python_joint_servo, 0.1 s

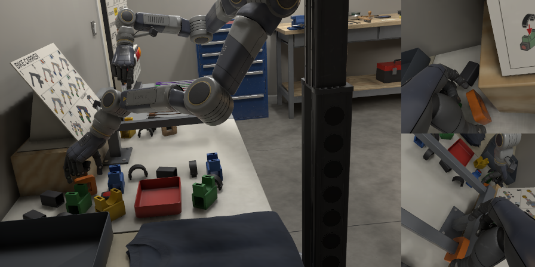R joints 51 65 -70 76 88 -87 -72, 515 -237 235, 9 -11 -99, 1 99 -11, 51, tips 15 2 125, 15 91 126, 6 44 74, -10 40 66, -21 39 59. L joints 24 44 -72 62 10 -58 75, 628 142 67, 8 -15 -98, -89 -45 0, 48, tips 15 -3 125, 15 -89 126, 6 -44 74, -10 -40 66, -21 -39 60. Torso joints 698. Base. Camera 306 1251 560, -2 -94 -34, -100 5 -8
right.servo_j([0.890, 1.138, -1.224, 1.327, 1.539, -1.519, -1.253])
right.gripper.move(0.051)
right.move_thumb(0.015, 0.002, 0.125)
right.move_index(0.015, 0.091, 0.126)
right.move_middle(0.006, 0.044, 0.074)
right.move_ring(-0.010, 0.040, 0.066)
right.move_little(-0.021, 0.039, 0.059)
left.servo_j([0.426, 0.774, -1.254, 1.079, 0.170, -1.011, 1.315])
left.gripper.move(0.048)
left.move_thumb(0.015, -0.003, 0.125)
left.move_index(0.015, -0.089, 0.126)
left.move_middle(0.006, -0.044, 0.074)
left.move_ring(-0.010, -0.040, 0.066)
left.move_little(-0.021, -0.039, 0.060)
torso.move(0.698)
base.move(0.000, 0.000, 0.000)

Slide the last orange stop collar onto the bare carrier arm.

right.move_index(0.015, 0.092, 0.126)
right.move_ring(-0.010, 0.041, 0.065)
left.servo_j([0.391, 0.764, -1.246, 1.017, 0.151, -0.972, 1.342])
left.gripper.move(0.044)
left.move_thumb(0.015, -0.005, 0.125)
left.move_index(0.015, -0.085, 0.126)
left.move_middle(0.006, -0.044, 0.075)
